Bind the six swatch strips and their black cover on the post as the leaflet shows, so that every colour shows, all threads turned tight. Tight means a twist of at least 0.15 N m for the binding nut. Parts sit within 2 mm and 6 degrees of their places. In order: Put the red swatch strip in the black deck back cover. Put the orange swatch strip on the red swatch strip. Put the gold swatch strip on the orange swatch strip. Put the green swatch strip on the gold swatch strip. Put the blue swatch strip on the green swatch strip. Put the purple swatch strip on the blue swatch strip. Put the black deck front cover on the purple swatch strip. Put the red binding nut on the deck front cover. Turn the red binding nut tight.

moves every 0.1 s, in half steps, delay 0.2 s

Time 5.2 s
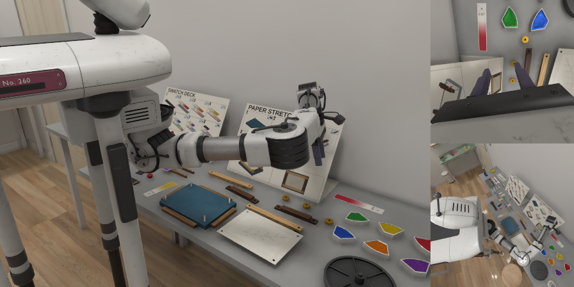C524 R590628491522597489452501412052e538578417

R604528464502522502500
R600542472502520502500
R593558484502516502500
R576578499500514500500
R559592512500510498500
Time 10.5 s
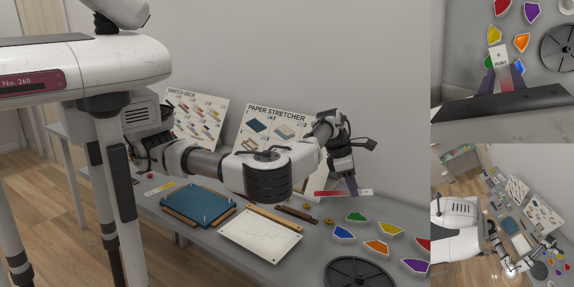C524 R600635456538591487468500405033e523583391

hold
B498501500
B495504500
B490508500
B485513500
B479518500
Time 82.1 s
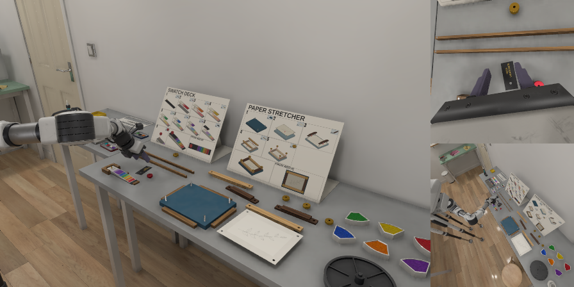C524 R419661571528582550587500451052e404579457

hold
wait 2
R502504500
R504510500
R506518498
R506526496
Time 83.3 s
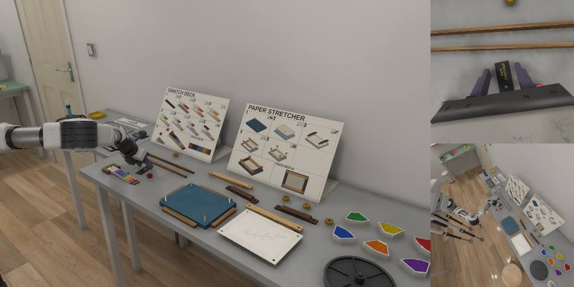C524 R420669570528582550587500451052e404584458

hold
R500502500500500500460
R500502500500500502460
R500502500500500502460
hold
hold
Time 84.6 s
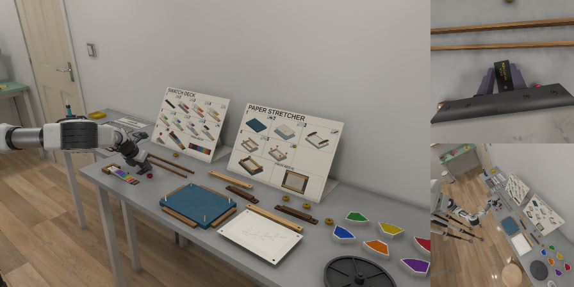C524 R421669570528582550587500451033e404585458

hold
hold
R498492502
R496478500500502500500
R494456498500508500500
R490446497500516500500
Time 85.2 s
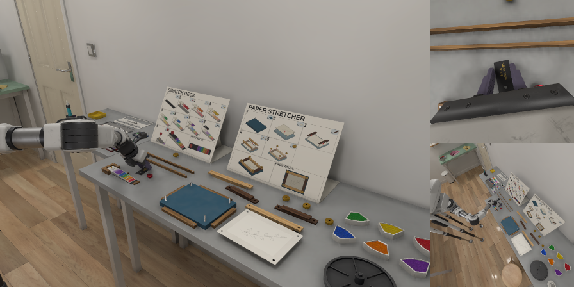C524 R420668570528582550587500451033e404584458

R490452497500526500500
R488466497500534500500e503490514
R488476497500540500500e505496524
R486480495500542500500e506496532
R484486493498542500500
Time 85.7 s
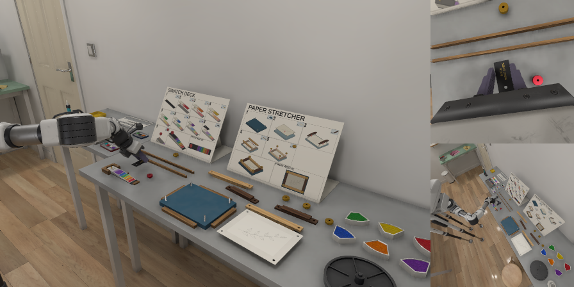C524 R418657569537582544576501434033e404580460

R482488493498540500500
R480490493500540500500
R480492493500540500500
R480494493498542500500
R478496493498542500500
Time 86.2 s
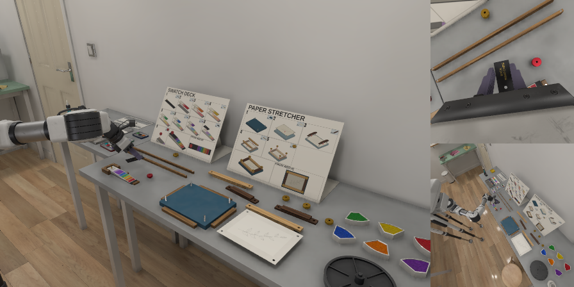C524 R412654568551582526544501410033e406581469

R476498493500540498500
R477498491500540498500
R477500491498540500500
R476502493498542500500
R476502493500542500500e497512550
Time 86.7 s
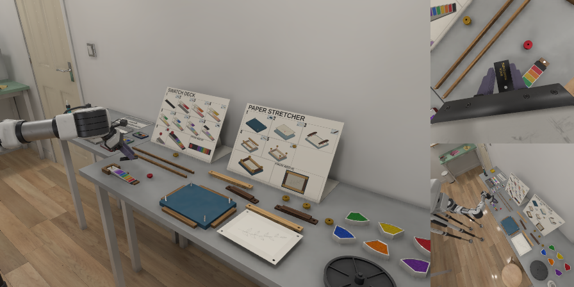C524 R407653566557582508513501401033e406583481

R476502493500540500500e495508548
R475504491500540500500e493486547
R475506491498540500500e487466555
R475506491498540500500e485460553
R475506491500540500500e487478545
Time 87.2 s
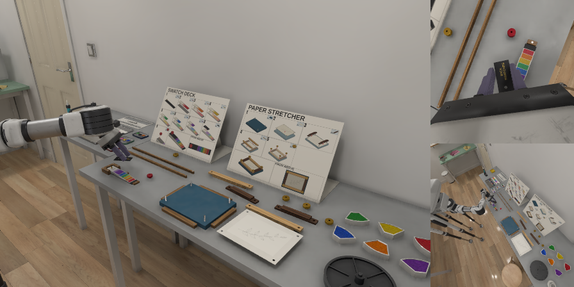C524 R400654564556582486474501403033e405582494

R475510491500542500500e487484543
R476512493500542500500e488490539
R474518494500538500500e486488539
R471526492500534500500e488496535
R476528493500522500500e492504527
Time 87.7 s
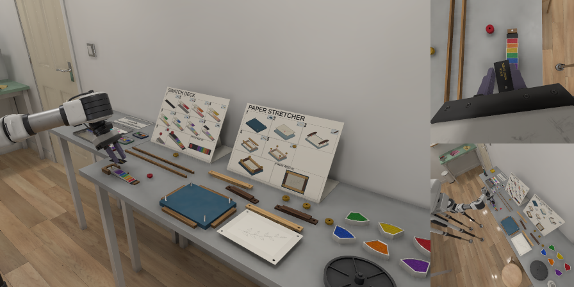C524 R394657562547582468442501418033e401577504

R482526497e497510514
R490518499500502502500
hold
R500500500
hold
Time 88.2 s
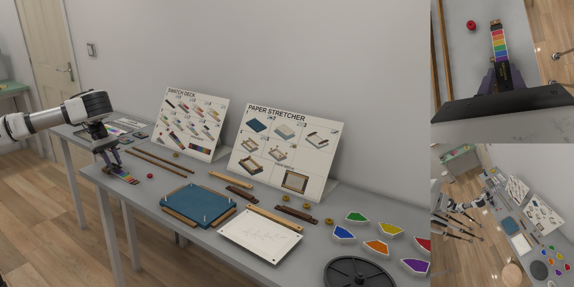C524 R390662561544582463434501425033e400579508

hold
R500502500
hold
R500504500
R500504500
R500506498
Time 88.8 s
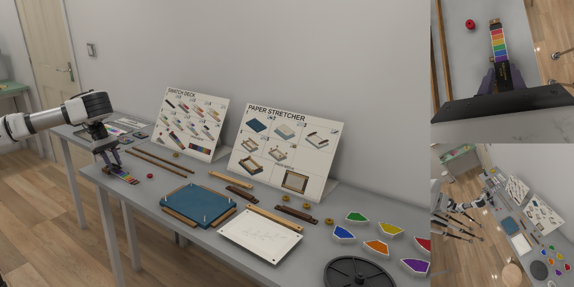C524 R390662561543582463434501425033e400579508

R500506498
R500508500
R500510500
R500510500
R500508500
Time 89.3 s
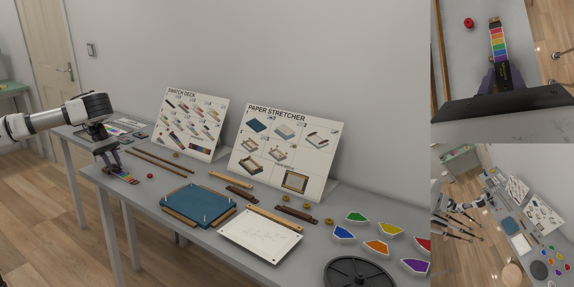C524 R390664561543582463434501425033e400580508

hold
hold
hold
R500500500500500500513
hold
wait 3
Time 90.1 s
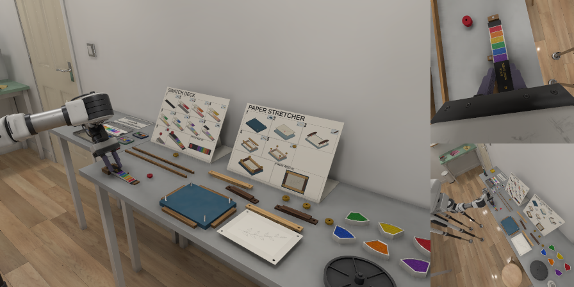C524 R390665561543582463434501425039e400581509

hold
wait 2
R502488500500500500496
R504474498500498500500
R514456495502492502500
R524448493504484508500
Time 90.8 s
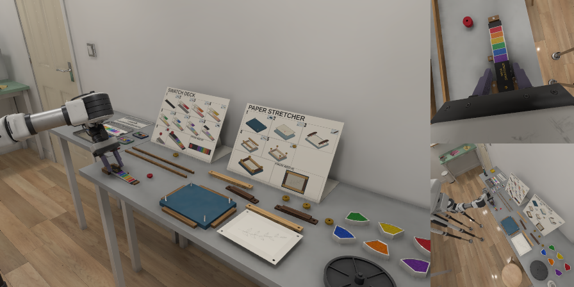C524 R390663561544582463435501424046e400579508

R532456492509476513500
R535470490511468515500
R537482490511464517500
R539488490509464519500
R539494490509466519500
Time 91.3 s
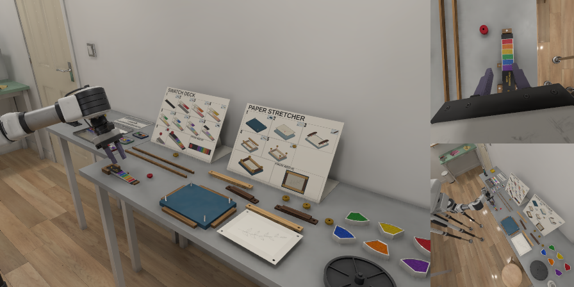C524 R399653558540589481456500410042e403571492

R541496489507466520500
R541500489505464522500
R541502489505464522500
R539504490505464522500
R539504490503464520500
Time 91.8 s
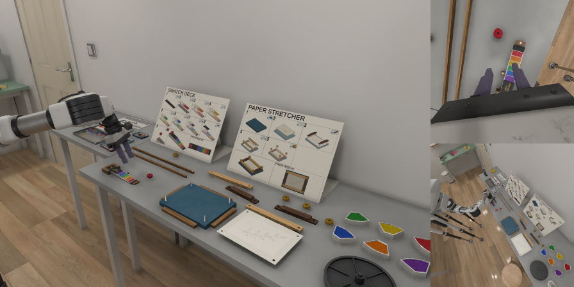C524 R408653556528596495482500402042e404573473

R539506490501464520500
R539508490499464522500
R539510490497464522500
R539516490497466520500
R541524488497468516500
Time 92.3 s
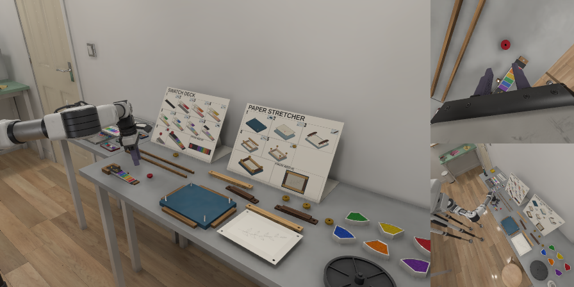C524 R419655553508600501517500401042e405578464

R543532487497474514500
R535532490498484508500
R524528493
R510516495
hold
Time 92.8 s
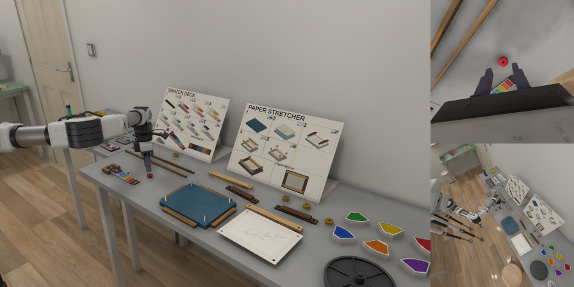C524 R428662550500600500532500405042e406585464

hold
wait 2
R500506500
R500514500
R500524500
R500530502
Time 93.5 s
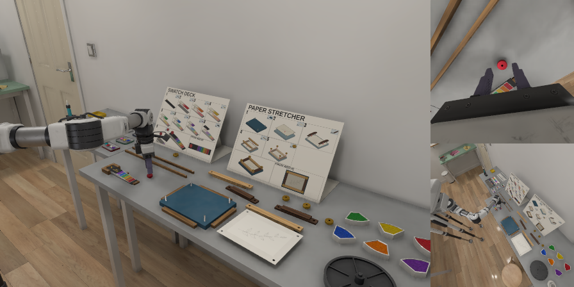C524 R428663550500600501531500405042e406586464

R498528500
R498520500
R500510500
hold
hold
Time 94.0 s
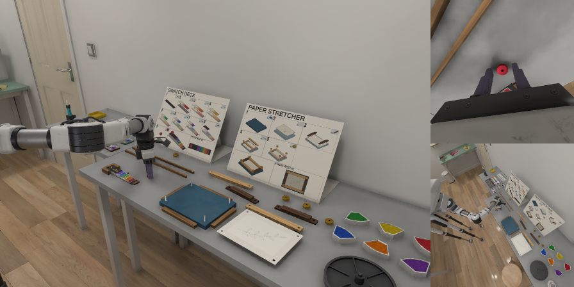C524 R428669550500600500531500405042e406589465

R500500500500500500460
R500500500500500500460
R500500500500500500460
R500500500500500500465
hold
hold
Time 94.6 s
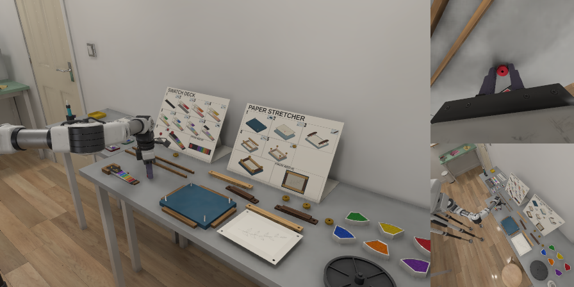C524 R428669550500600500531500405024e406589465

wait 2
R498488500
R498474500
R492456502500492500500
R488448505500482500500
R484454507498470500500
R482468507498462500500
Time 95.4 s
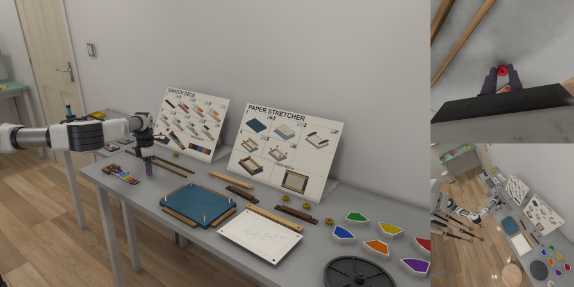C524 R426661551500600501537500407024e406585464

R482480507500460500500
R482484507500460502500
R480486507500460502500
R478486507500460500500
R478488507500460500500
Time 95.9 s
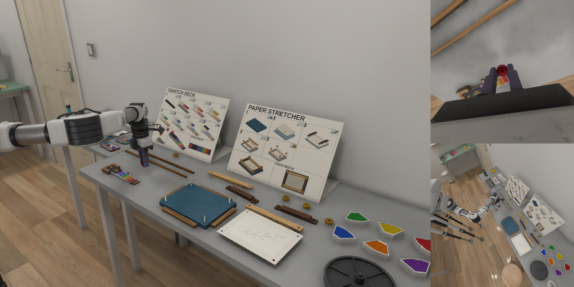C524 R422655553500600500566500425024e405582465

R478490507500460500500
R477494509500458500500
R477494509502460500500
R477494509502460500500
R477496509500460500500
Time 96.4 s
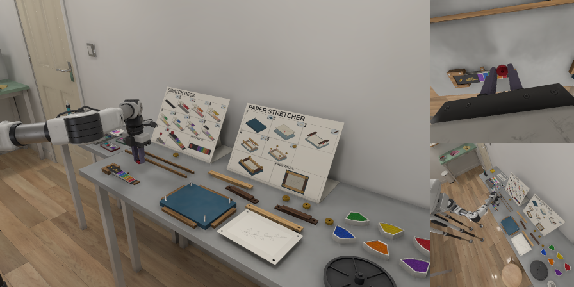C524 R416653555500600500588500453024e405581466

R477498509500460500500
R477498509500460502500
R476498507500460502500
R477498509500458500500
R477500509500458500500
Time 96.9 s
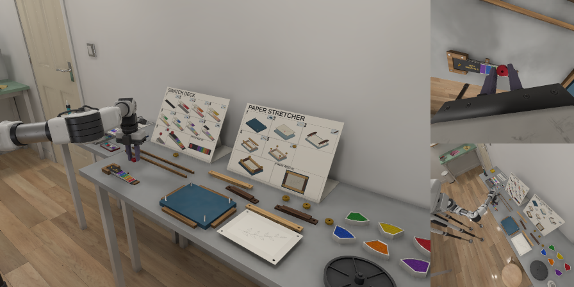C524 R411652557500600500598500483024e406582468

R475500510500460500500
R475500510500460500500
R477500509500460500500
R477502509500460500500
R477502509500460500500e502514506
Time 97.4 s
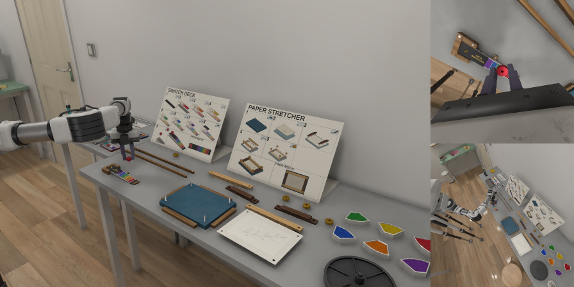C524 R404652559500600500598500519024e406582470

R477502509502460500500e502514506
R477502509500460500500e501504510
R476502507500460500500e501502510
R474504508500460500500e501504512
R477504509500460500500
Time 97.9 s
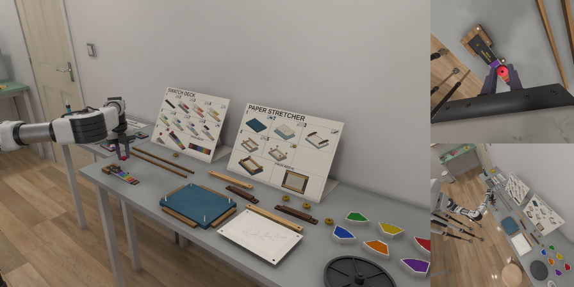C524 R398653562500600500584500555024e406584473

R477506509500460500500
R477506509500460502500
R476506507500458502500
R476508507500458500500
R475512510500460500500
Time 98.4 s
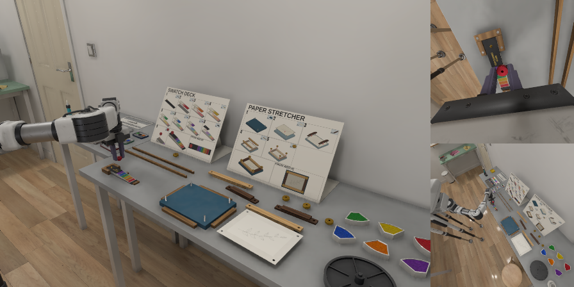C524 R392654564500600500559500581024e406585476

R469520512500466500500
R463526514500472500500
R465528514500482500500
R475524510
R488514505
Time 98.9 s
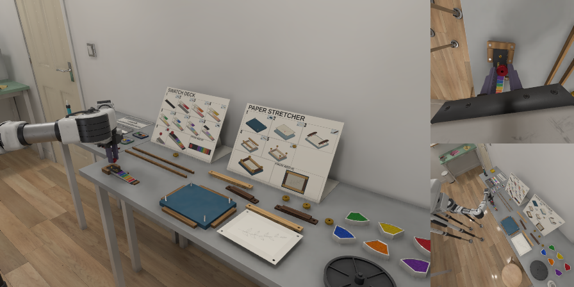C524 R384659567500600500535500594024e407587481

hold
hold
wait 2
R500504500
R500506498
R500508498
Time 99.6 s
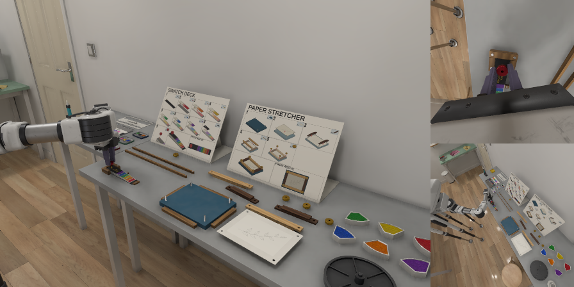C524 R383661568500600500535500594024e407588482

R500506498502500498500
R500506500
R500508500
R500508500
R500508500
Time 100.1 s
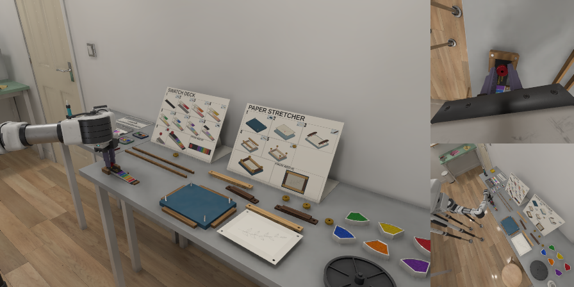C524 R383663567501600500535499594024e407589482

hold
hold
hold
R500502502500542500500
R500502502500584500500
R500502502500608500500
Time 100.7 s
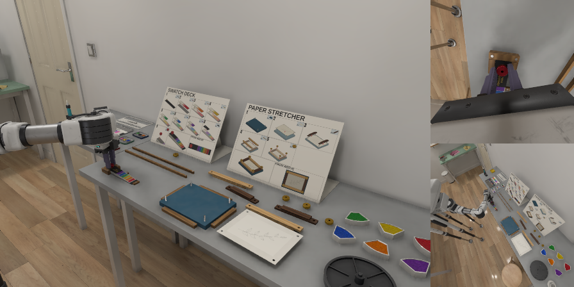C524 R383664567501600500536499593024e407590482

R502502502500608500500
R502502502500608500500e500512500
R502502502500608500500
R502502500500610500500
R502502500500610500500
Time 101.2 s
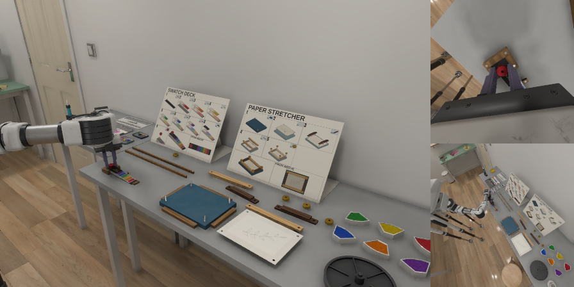C524 R383664568500600500596500528024e407591482

R502502500500608500500
R502502500500608500500
R500502498500608500500e502510500
R500504498500610500500
R500504498500608500500
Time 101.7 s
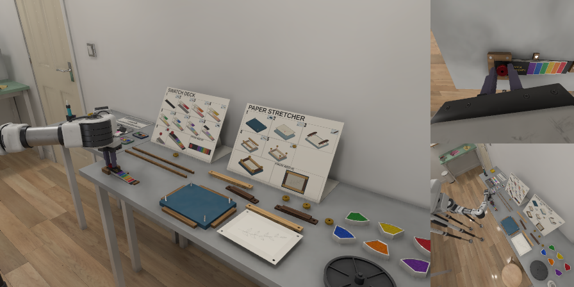C524 R383664568500600500573500431024e407592481

R502504500498608500500
R500504500498608500500
R500504498500610500500
R500504498500608500500e500514496
R500504498500608500500
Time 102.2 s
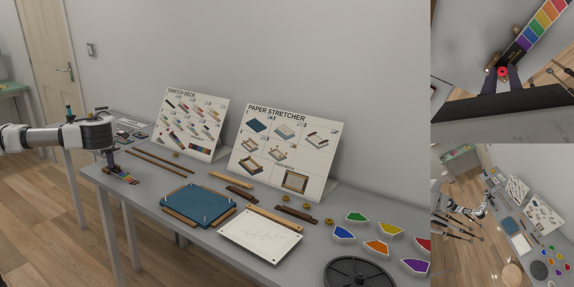C524 R383664567501600500487501401024e407593481

R500504500498608500500
R500504500500602500510
R500504500500568500509
hold
hold
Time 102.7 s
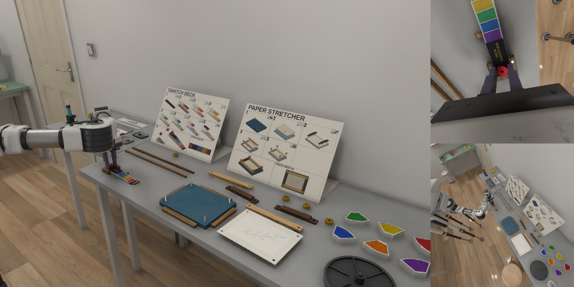C524 R383664567501600500419501441024e407596481

hold
hold
R500500500500492500500
R500500500500454500500
R500500500500410500500
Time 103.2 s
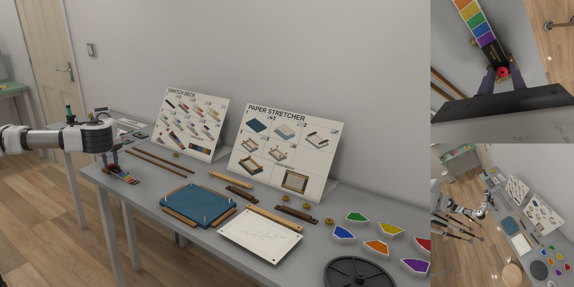C524 R383665567501600500417501444033e407596481

R500500500500386500500e500496500
R500500502500380500500
R500500502500380500500
R500498502500380500500
R500500500500380500500
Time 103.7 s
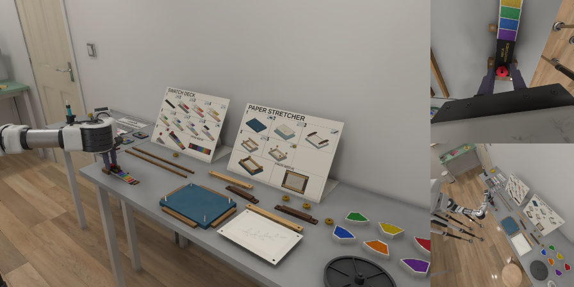C524 R383665567501600500483500402033e407594481

R500500500500380500500
R500500500500380500500
R500500502500380500500e500498504
R498500500500380500500
R498500500500380500500
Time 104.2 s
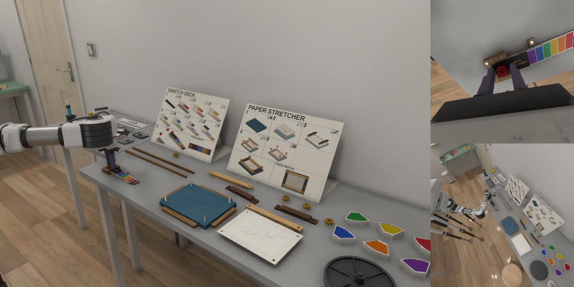C524 R383665567501600500576500436033e407592482

R500500500500382500500
R500500500500382500500
R498500500500380500500
R498500500500380500500
R500500500500380500500e500500500
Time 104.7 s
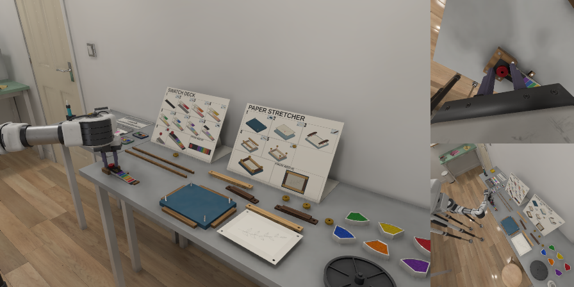C524 R383665568501600500590499543033e407590482

R500500498500380502500
R500500498500380502500
R500500498500380500500
R500500500500380500500
R500500498500380500500
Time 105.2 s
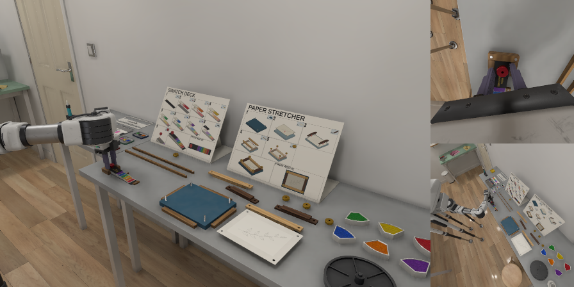C524 R383665567501600500508500600033e407589482

R500500498500380500500
R500500498500380500500e500502498
R500500500500380500500
R502500500500380500500
R502500500500380500500
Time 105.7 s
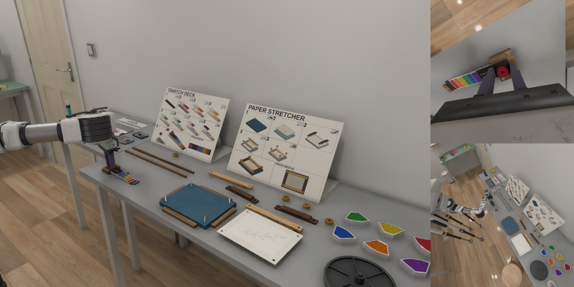C524 R383665567501600500424500565033e407589482

R502500500500388500500
R500500500500428500500
R500500500500470500500
hold
R500500500500500500467
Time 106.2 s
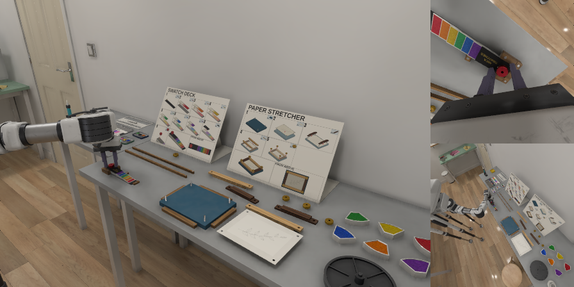C524 R383665567500600500401500486033e406588482

hold
hold
hold
hold
hold
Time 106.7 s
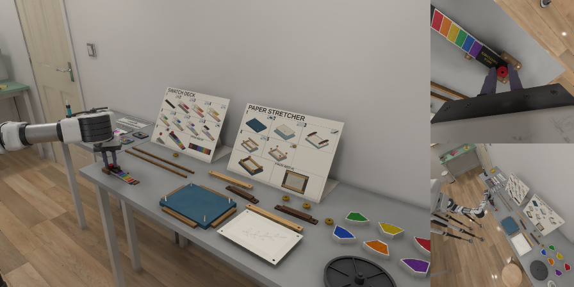C524 R383665567500600500401500486024e406588482

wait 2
R500500500500546500500
R500500500500594500500
R500500500500618500500e500508500
R500500500500618500500
R500500502500620500500
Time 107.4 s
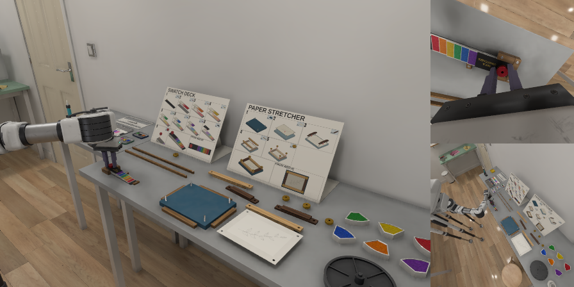C524 R383665567500600500411500545023e407588482

R500500502500620500500
R500500502500620500500
R500500502500620500500
R500500502500620500500e500508500
R500500502500620500500
